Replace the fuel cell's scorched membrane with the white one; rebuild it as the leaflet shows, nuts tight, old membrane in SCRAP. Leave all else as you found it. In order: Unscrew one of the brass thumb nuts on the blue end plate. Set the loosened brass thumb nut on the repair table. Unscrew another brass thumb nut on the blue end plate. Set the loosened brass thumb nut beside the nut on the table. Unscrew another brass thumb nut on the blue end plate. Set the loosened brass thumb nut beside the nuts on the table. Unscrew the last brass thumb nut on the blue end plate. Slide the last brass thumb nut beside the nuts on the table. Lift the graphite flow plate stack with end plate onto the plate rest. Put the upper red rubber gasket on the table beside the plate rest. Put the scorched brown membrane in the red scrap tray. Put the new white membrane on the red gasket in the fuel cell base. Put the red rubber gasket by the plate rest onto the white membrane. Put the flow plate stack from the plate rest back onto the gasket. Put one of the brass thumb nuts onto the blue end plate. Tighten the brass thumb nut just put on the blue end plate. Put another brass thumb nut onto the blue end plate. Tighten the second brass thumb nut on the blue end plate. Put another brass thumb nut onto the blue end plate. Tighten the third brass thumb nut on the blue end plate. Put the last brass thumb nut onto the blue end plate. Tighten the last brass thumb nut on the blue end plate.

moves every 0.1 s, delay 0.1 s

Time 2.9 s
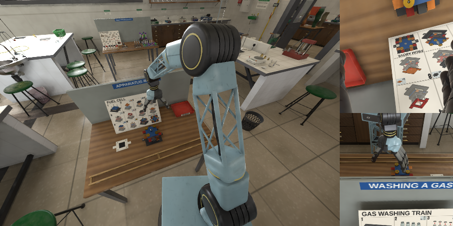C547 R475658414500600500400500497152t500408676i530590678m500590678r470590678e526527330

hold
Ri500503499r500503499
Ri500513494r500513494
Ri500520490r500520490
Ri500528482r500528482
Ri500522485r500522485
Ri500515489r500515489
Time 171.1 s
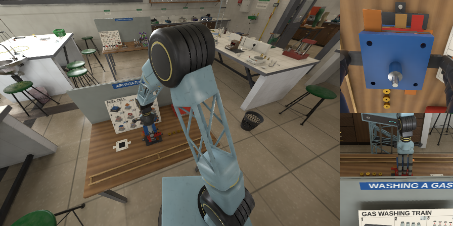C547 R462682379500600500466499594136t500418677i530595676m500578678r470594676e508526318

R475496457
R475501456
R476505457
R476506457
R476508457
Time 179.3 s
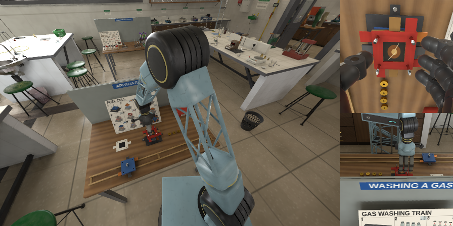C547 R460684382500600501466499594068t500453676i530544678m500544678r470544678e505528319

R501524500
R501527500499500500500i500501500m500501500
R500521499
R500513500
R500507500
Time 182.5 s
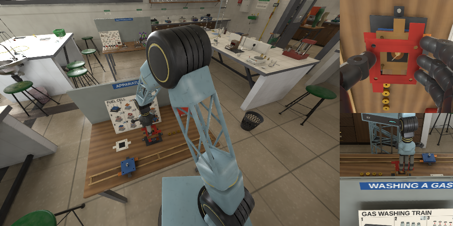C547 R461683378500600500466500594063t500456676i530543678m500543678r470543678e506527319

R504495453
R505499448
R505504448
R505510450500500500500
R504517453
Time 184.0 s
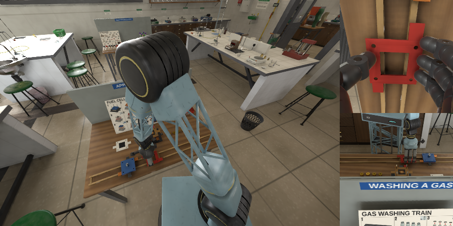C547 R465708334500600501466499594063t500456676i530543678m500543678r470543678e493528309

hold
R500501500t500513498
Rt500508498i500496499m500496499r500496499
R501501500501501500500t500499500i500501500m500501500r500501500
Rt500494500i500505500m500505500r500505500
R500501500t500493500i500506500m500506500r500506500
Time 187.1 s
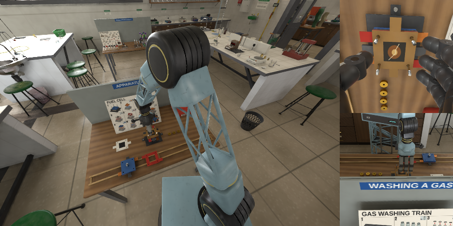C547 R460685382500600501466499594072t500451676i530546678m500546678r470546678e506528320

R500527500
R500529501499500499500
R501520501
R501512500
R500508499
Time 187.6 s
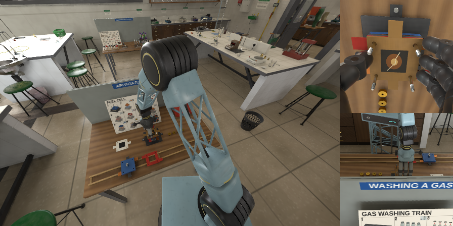C547 R461695382500600500466500594072t500451676i530546678m500546678r470546678e501533325

R500504500
R500502500
Rt500502500i500498500m500498500r500498500
Rt500505500i500495500m500495500r500495500
Rt500509500i500491500m500491500r500491500
Rt500501500i500499500m500499500r500499500
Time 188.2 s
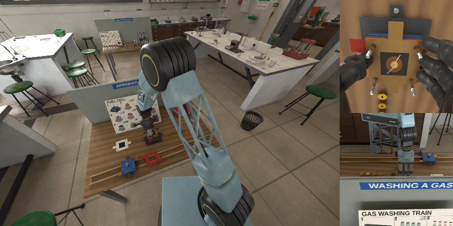C547 R460697382500600500466500594070t500452676i530546678m500546678r470546678e500534326

Rt500506500i500497500m500497500r500497500
Rt500511498i500495499m500495499r500495499
Rt500514497i500493499m500493499r500493499
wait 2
R501500500t500513498
R501499500
R500498500
R500496500
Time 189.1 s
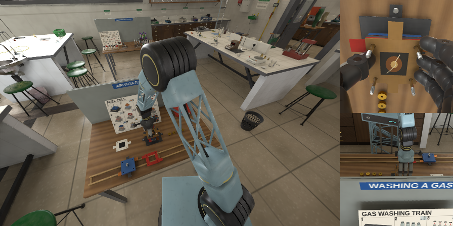C547 R461697382500600500466500594063t500456676i530542678m500542678r470542678e500534326

R500492500
R500489500
R500486499
R500484499
R501482500
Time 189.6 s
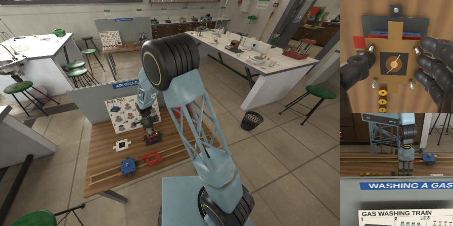C547 R460692382500600500466500594063t500456676i530542678m500542678r470542678e502532324

R502481502
R508482509
R516486519
R526491530
R532495538
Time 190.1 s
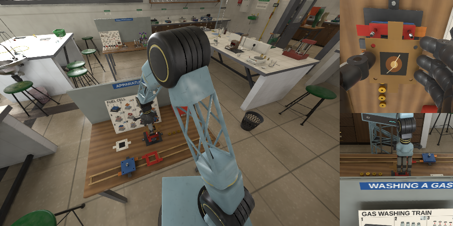C547 R464683386500600500466500594063t500456676i530542678m500542678r470542678e507528321

R535498541
R536500541
R536502542
R536502541
R536503541
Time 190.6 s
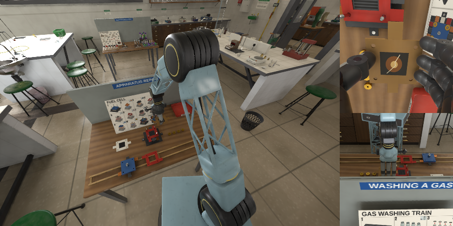C547 R482682407500600500466500594063t500456676i530542678m500542678r470542678e516531332

R535503541501500500500
R535505542
R535505542
R536506541
R536506541
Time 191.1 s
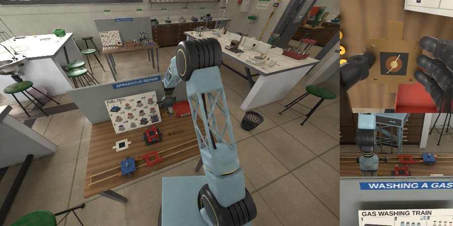C547 R501684429500600500466500594063t500456676i530542678m500542678r470542678e524539345

R535507541
R535508541
R535509540
R534510539502500500500
R530512535
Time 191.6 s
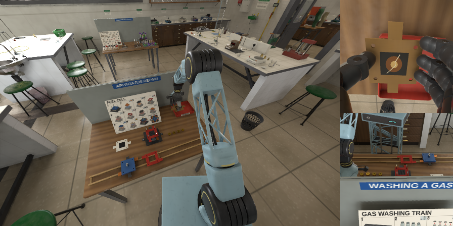C547 R520688451500600500466500594063t500456676i530542678m500542678r470542678e533551358

R525512529
R517511520
R510510512
R503506504
hold
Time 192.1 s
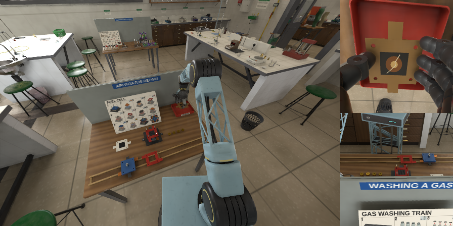C547 R531695464500600501466499594063t500456676i530542678m500542678r470542678e539562367

R500499500
hold
R500502500
R499511500500502501500
R499521502500504501500
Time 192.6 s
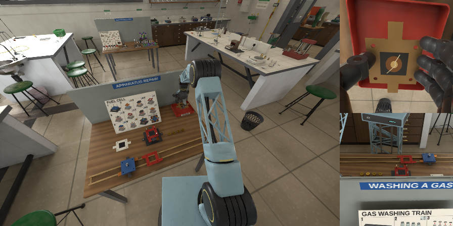C547 R531695465500600501466499594063t500456676i530542678m500542678r470542678e539562367

R499527502
R499526501
R500520500
R501514500
R500508500
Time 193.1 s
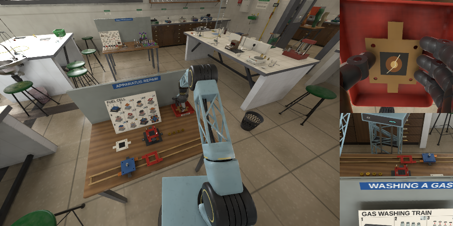C547 R531708465499600501469499595063t500456676i530542678m500542678r470542678e539569371

R500505500
R500502500
hold
R500500500500501500500t500508499i500497500m500496500r500496500
Rt500499500i500503500m500503500r500502500
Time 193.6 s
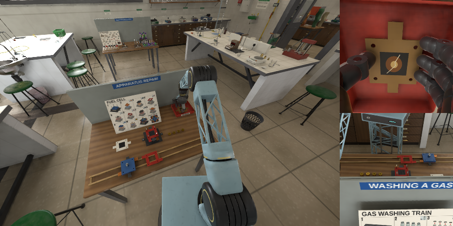C547 R531710465499600501469499595063t500456676i530542678m500542678r470542678e539571372

Rt500493500i500507500m500507500r500507500
Rt500492500i500507500m500507500r500507500
Rt500492500
Rt500496500
R500499499
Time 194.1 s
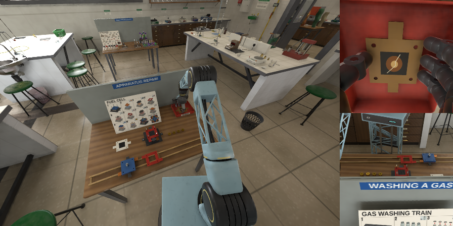C547 R531710465499600501470499595076t500450676i530549678m500549678r470549678e539571372

R500493499
R500486500
R500480500
R499478498t500502500i500498500m500498500r500498500
R495478492i500499500m500499500r500499500
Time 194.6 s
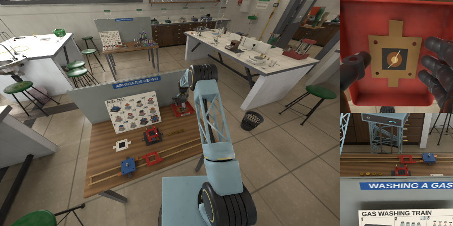C547 R531705465499600501470499595078t500448676i530549678m500549678r470549678e539568371

R488479483t500506500i500497500m500497500r500497500
R479480473t500501500i500499500m500499500r500499500
R472479466t500505500i500497500m500497500r500497500
R469480463t500499500i500499500m500499500r500499500
R467483463
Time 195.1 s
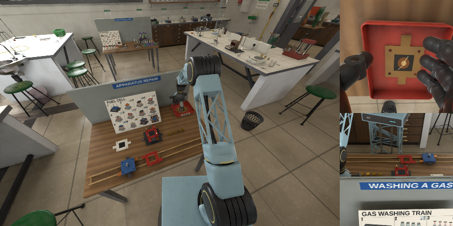C547 R523694455499600502470498595072t500452676i530547678m500547678r470547678e535555362

R466485463t500499500
R465486463499499500500e480478475
R464488463
R463490464
R462491465
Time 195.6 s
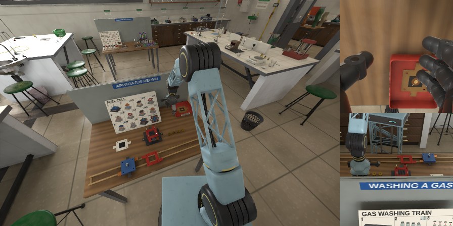C547 R504686435499600502469498595072t500452676i530546678m500547678r470547678e525542348

R462492465
R461494465
R460495466
R459496466
R459497467500499500500
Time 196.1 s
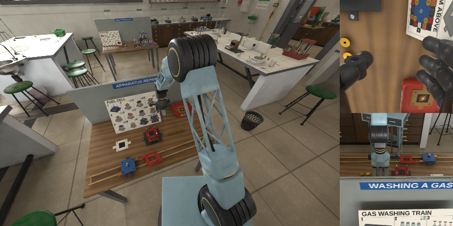C547 R484682417499600502469498595072t500452676i530546678m500547678r470547678e516534336

R459499467
R459500468
R458501469
R458502469
R457504470
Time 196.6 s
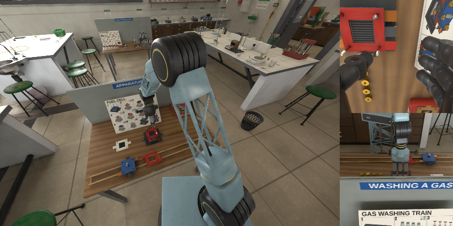C547 R464682401500600502468498595072t500452676i530546678m500547678r470547678e506532327

R457505471
R456506471499499500500
R456508472
R456510473
R456510474
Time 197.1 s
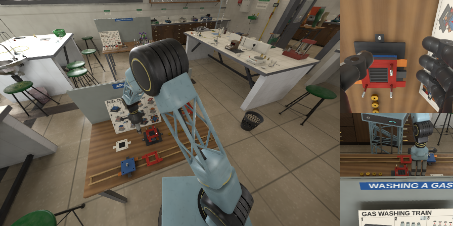C547 R438685384500600501468499595072t500452676i530546678m500547678r470547678e493535321

R456512474
R456514476
R457516477
R458517479500499501500
R462518482
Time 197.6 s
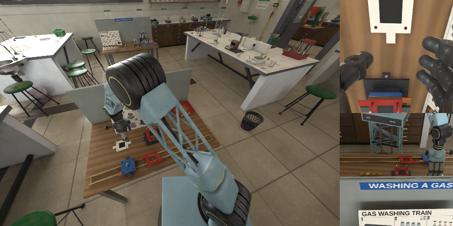C547 R415692371500600501468499595072t500452676i530546678m500547678r470547678e479542316

R469517486
R479514490
R488511494
R494506498
hold
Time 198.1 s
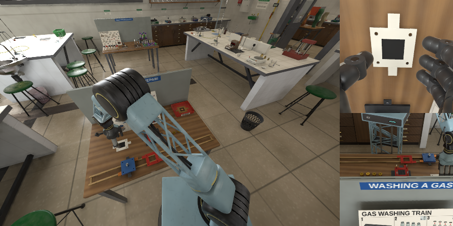C547 R400700364500600501467499594072t500452676i530546678m500547678r470547678e469551315

hold
R501500500
R501502500
R500511498
R500520497499499500500
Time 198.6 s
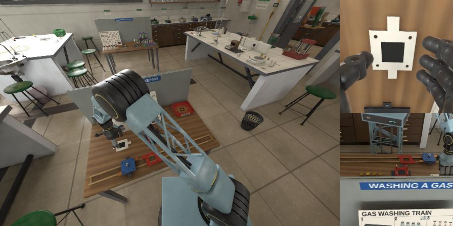C547 R400701364499600501467499594072t500452676i530546678m500547678r470547678e468551315

R499523497
R500520499
R500512499500500500500
R501508500
hold
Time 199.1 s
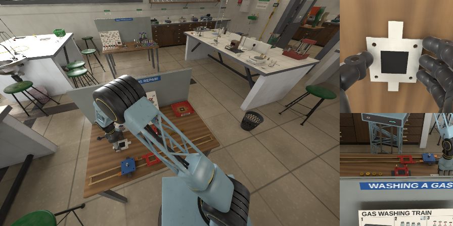C547 R399711363500600500466500594072t500452676i530546678m500547678r470547678e465557318

R500501500
Rt500502500i500498500m500498500r500498500
R500501500t500505500i500495500m500495500r500495500
Rt500509500i500491500m500491500r500491500
Rt500501500i500499500m500499500r500499500
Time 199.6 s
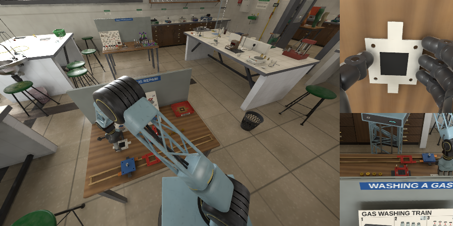C547 R399712363500600500466500594068t500453676i530544678m500545678r470545678e465558318

Rt500506499i500497499m500497499r500497499
Rt500510498i500497499m500496499r500496499
Rt500515497i500493499m500493499r500493499
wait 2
R500500500
R500499500
R500497500
R501494500
R501489500
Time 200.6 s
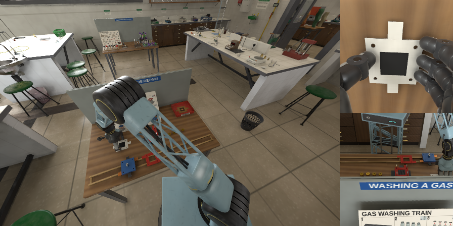C547 R399711363500600500466500594063t500456676i530542678m500542678r470542678e465557317

R501485500
R506481501
R514478504
R524473508
R532471510
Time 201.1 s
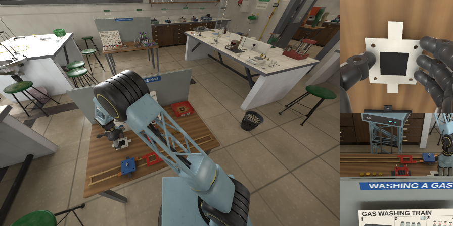C547 R402703364500600500466500594063t500456676i530542678m500542678r470542678e469551316

R537472512
R539474512
R539475512
R540476512500500499500e526478495
R541478513
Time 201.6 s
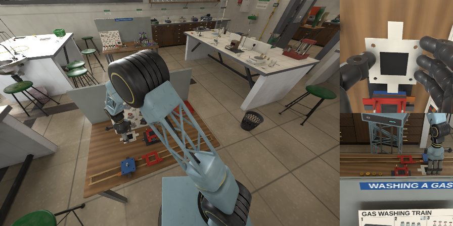C547 R421689369499600500466499594063t500456676i530542678m500542678r470542678e485538316

R542480513
R543483514500500500500
R543485514
R544489514
R544495514500500499500
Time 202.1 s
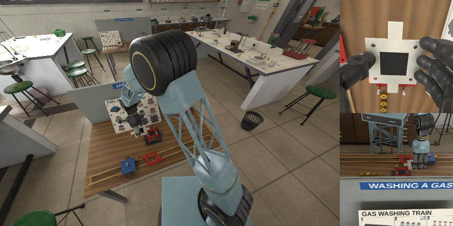C547 R443679376499600501466499594063t500456676i530542678m500542678r470542678e499528314

R537505512
R527514509
R515517505
R507514502
R502507500501500500500
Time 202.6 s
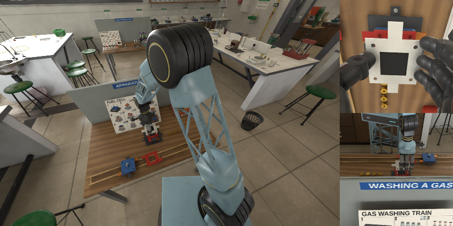C547 R460682382499600501466499594063t500456676i530542678m500542678r470542678e506527318

R500502500
hold
hold
R500504500
R500507500499500500500
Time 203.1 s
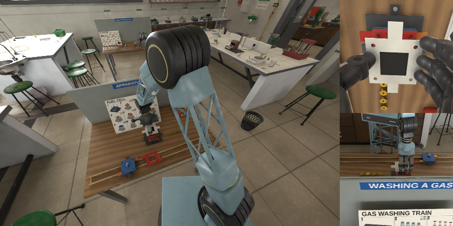C547 R461684382499600501466498594063t500456676i530542678m500542678r470542678e506527319

R500507501
R500505501
R501503500
R501503500
R501504500
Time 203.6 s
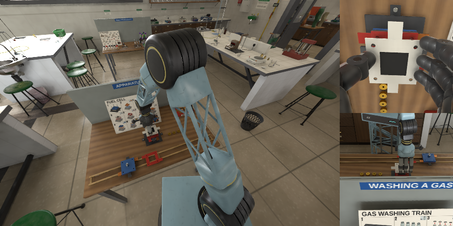C547 R461687382499600501466499594063t500456676i530542678m500542678r470542678e505529321

R500504500
hold
hold
hold
R500504500
R500509500
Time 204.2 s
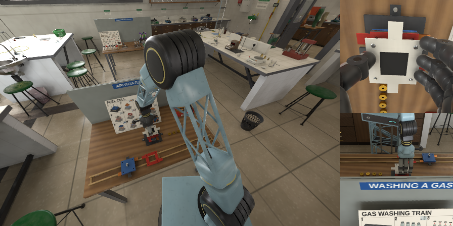C547 R461688382499600501466499594063t500456676i530542678m500542678r470542678e504530322

R500512500
R501512500
R501512499
R500510500
R500507500
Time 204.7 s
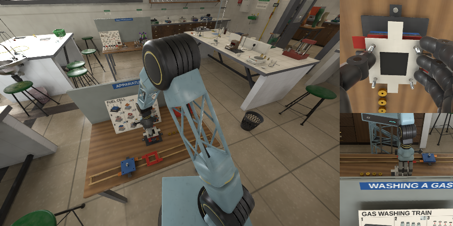C547 R461694382499600500466499594063t500456676i530542678m500542678r470542678e502533325

R500504500
R500502500
R500501500t500513498i500493499
Rt500509499i500496500m500496500r500496500
R501500500500501500500t500499500i500503500m500502500r500502500
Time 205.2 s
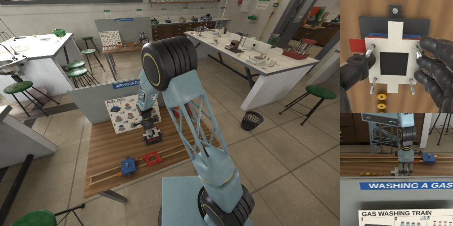C547 R460697382499600501466499594063t500456676i530542678m500542678r470542678e501534326

Rt500493500i500507500m500507500r500506500
R500500500t500492500i500508500m500507500r500507500
Ri500506500
Ri500502500
R501499500
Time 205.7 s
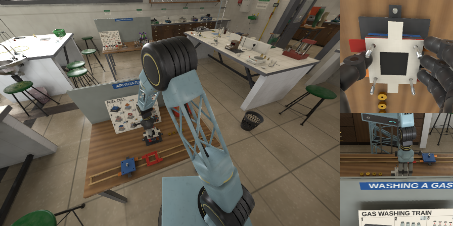C547 R461697382499600501467499594075t500450676i530549678m500549678r470548678e501534326

R501494500
R500488500
R500482499
R500479498t500502500i500498500m500498500r500498500
R501481490i500499500m500499500r500499500
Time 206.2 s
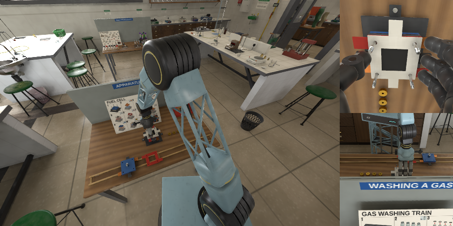C547 R461693382499600501467499594078t500448676i530549678m500549678r470549678e503531324

R502486479t500506500i500497500m500497500r500497500
R503489466t500501500i500499500m500499500r500499500
R504491458t500505500i500497500m500497500r500497500
R504493454t500499500i500499500m500499500r500499500
R504496453
